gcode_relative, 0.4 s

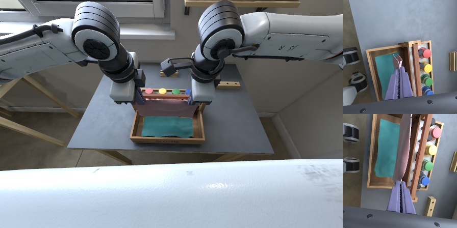R 402 -88 203, 24 -1 -97, 97 -5 24, 2. L 412 103 202, 24 -2 -97, 97 -5 24, 2. Base. Head -2 58. Camera 139 -2 541, 53 -2 -85, -3 -100 0

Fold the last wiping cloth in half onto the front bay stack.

T1 G91 G1 X0.0 Y0.0 Z0.0 A0.0 B0.0 C0.0 S3.7
T2 G91 G1 X0.0 Y0.0 Z0.0 A0.0 B0.0 C0.0 S3.8
